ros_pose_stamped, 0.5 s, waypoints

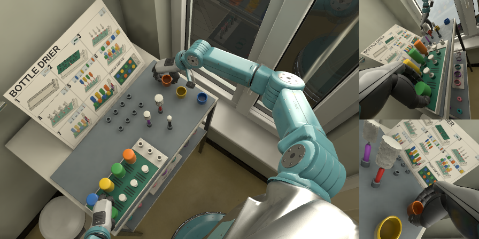R 538 -443 25, 0 0 -100, 96 27 0, 34, tips 15 22 124, 21 71 125, 4 71 125. L 422 44 61, 3 -7 -100, -69 72 -7, 38, tips 15 -19 124, 22 -72 126, 4 -72 126. Base. Camera 216 -3 1035, 18 -31 -93, -85 -53 1
right_pose: {position: {x: 0.5385, y: -0.4430, z: 0.0254}, orientation: {x: 0.603, y: 0.798, z: -0.001, w: 0.001}}
right_gripper: {position: 0.0338}
right_thumb: {thumb_x: 0.0151, thumb_y: 0.0223, thumb_z: 0.1243}
right_index: {index_x: 0.0209, index_y: 0.0715, index_z: 0.1253}
right_middle: {middle_x: 0.0043, middle_y: 0.0708, middle_z: 0.1250}
left_pose: {position: {x: 0.4219, y: 0.0443, z: 0.0615}, orientation: {x: -0.371, y: 0.928, z: -0.036, w: 0.004}}
left_gripper: {position: 0.0380}
left_thumb: {thumb_x: 0.0151, thumb_y: -0.0193, thumb_z: 0.1244}
left_index: {index_x: 0.0216, index_y: -0.0724, index_z: 0.1258}
left_middle: {middle_x: 0.0037, middle_y: -0.0722, middle_z: 0.1257}
base: {forward: 0.0000, left: 0.0000, turn_left: 0.000}

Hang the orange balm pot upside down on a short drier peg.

right_gripper: {position: 0.0183}
right_thumb: {thumb_x: 0.0151, thumb_y: 0.0262, thumb_z: 0.1242}
right_index: {index_x: 0.0209, index_y: 0.0694, index_z: 0.1253}
right_middle: {middle_x: 0.0043, middle_y: 0.0700, middle_z: 0.1251}
left_pose: {position: {x: 0.4217, y: 0.0443, z: 0.0615}, orientation: {x: -0.371, y: 0.928, z: -0.037, w: 0.004}}
left_gripper: {position: 0.0541}
left_thumb: {thumb_x: 0.0151, thumb_y: -0.0121, thumb_z: 0.1244}
left_index: {index_x: 0.0216, index_y: -0.0817, index_z: 0.1258}
left_middle: {middle_x: 0.0037, middle_y: -0.0815, middle_z: 0.1257}
